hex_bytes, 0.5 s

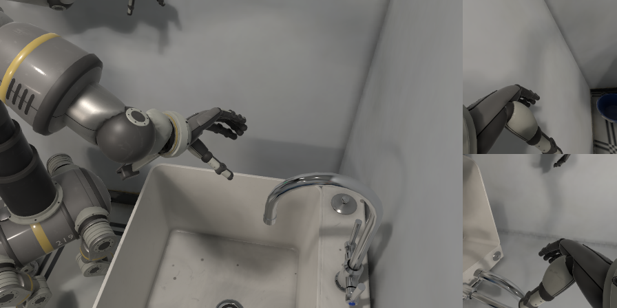R -1 484 456, 74 67 -6, 12 -4 99, 76, tips 12 -6 104, 18 83 106, 3 83 105, -10 83 102, -23 82 89. L -238 543 1071, 0 100 0, -82 0 -57, 81, tips 13 10 103, 18 -89 104, 3 -89 105, -11 -90 102, -24 -88 86. Camera 1733, 0 73 68, 100 0 0

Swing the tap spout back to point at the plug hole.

7F48017D280080080002680080080080180E8018008008008008008008008008007FF800800800800800000800800800800800800800800800800800800800800800
